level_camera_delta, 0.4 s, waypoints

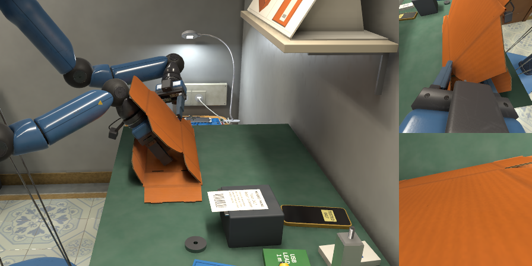R -89 521 1062, 58 82 5, 8 0 -100, 70. L -91 470 1228, -2 53 -85, -95 24 18, 60. Base. Camera 542, 1 40 92, 100 -1 0

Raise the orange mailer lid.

R500512499500500502499 L508497500499497505499 B500500500
